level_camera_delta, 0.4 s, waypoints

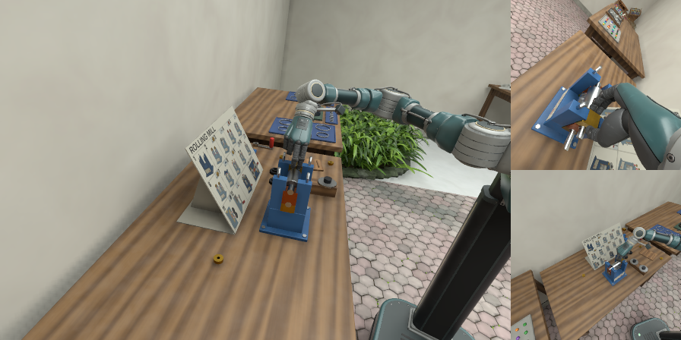R 164 408 792, -8 100 -1, -26 -3 -97, 28, tips 14 26 124, 24 69 126, 6 69 126, -10 42 56, -22 42 51. Base. Camera 1362, 4 49 87, 100 -8 0

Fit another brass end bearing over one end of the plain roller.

R500492500500500500515t501492500i499507499m500508499r500497505l500499503 B500500500
